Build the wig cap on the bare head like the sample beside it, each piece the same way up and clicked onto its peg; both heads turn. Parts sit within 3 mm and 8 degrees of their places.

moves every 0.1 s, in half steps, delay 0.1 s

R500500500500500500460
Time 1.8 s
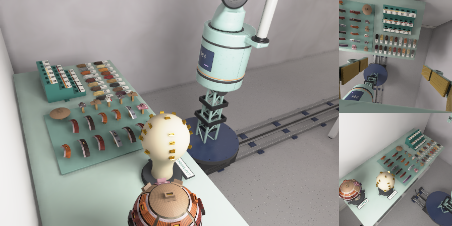C536 R421573608500600500449500586176e514416608

R506508492500500500460
R513522476500500500460
R520540458
R528554442501500499460
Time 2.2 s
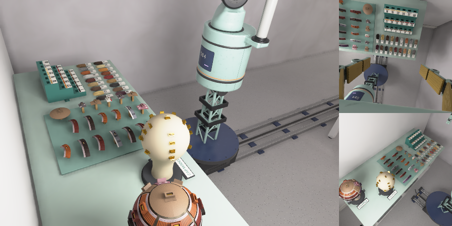C536 R424578603500600500450500586151e513416606

R538564433500500497460
R541568427499500499460
R542568428499500499460
R542566428499500499460
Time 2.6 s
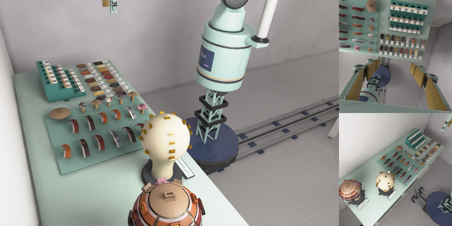C536 R432592589501600502450499586093e508419598

R543568430499500499460
R543568430499498499474
R545568428
R545568428
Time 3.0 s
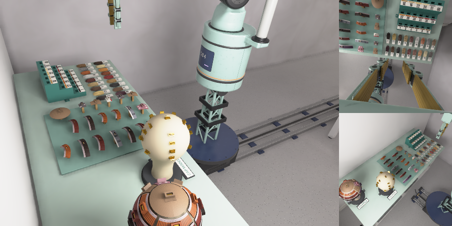C536 R441607573502600503449499586053e502424587

R545566428
R543566430
R546568430
R546568430
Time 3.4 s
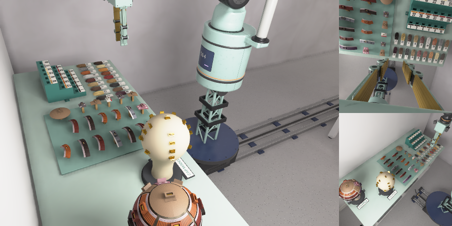C536 R451622558502600503449498586052e496430574

R546568430
R545568431
R546568433
R548568431
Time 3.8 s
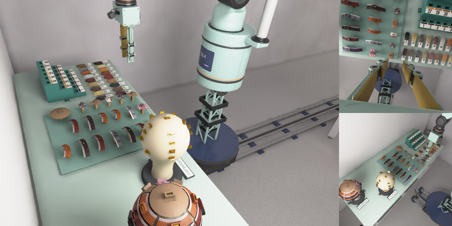C536 R461636544502600503449498586053e491439558

R546570433
R546572433
R546572436496498501500
R546574438
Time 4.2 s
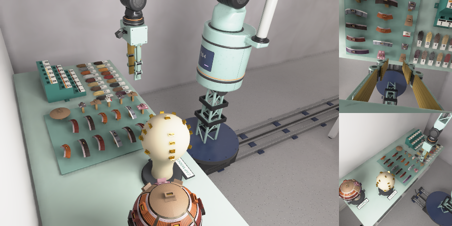C536 R471652529501600502449499586052e488451540

R545574443496500501500
R540576447
R533568459497500503500
R517556475497500503500
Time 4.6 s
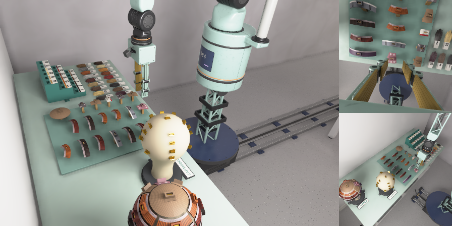C536 R480668519501600501448500586053e486465524

R504534490
hold
hold
R500500500
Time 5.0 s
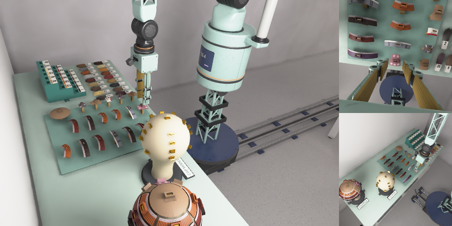C536 R481672517500600500449500586053e485469521

hold
R500500500
hold
hold
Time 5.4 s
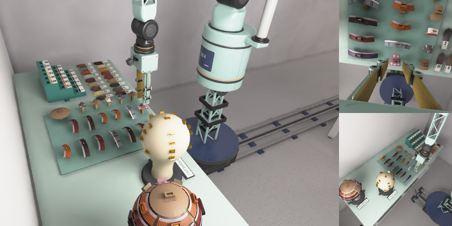C536 R481672517500600500448500586053e485469521

R499512499
R497528497500502500500
R497536497
R499530499500500500460
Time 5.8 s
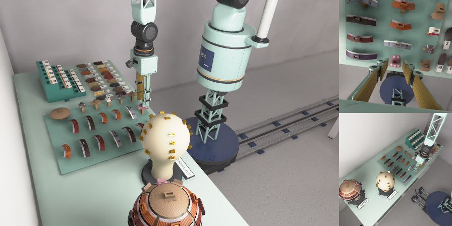C536 R480677517500600500449500586053e482474518

R500520500500500500460
R499512499499500501460
R499504499499500501460
R500502500
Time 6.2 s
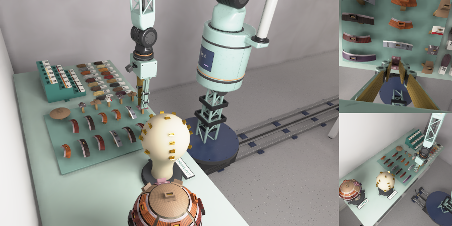C536 R480680517500600500449500586022e481477517

hold
hold
R500478500
R500458497500498500500
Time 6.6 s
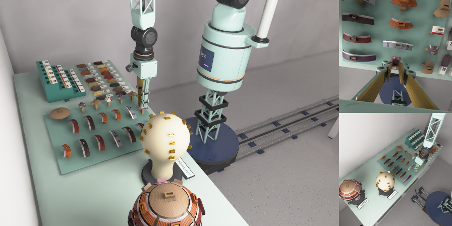C536 R480679517500600500449500586022e482476518

R504448485494488506500
R506456469489476508500
R510458456484470513500
R513456448480470511500
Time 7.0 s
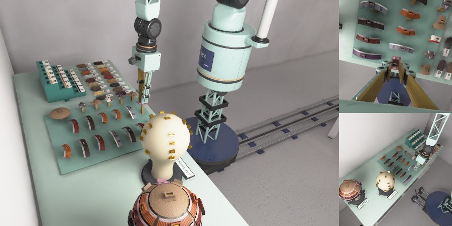C536 R481668511494600492437502578022e489466520

R518458441479470510500
R516458439480470508500
R516456437479470507500
R518456435476468507500
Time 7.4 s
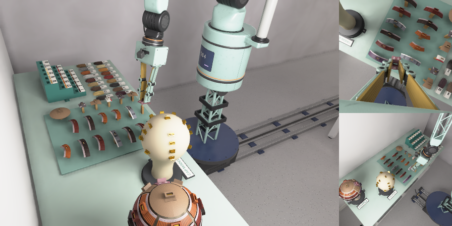C536 R485659498490597478421506561022e496459520

R519456434474468505500
R519456434474470505500
R519456434474470505500
R519454434474468505500
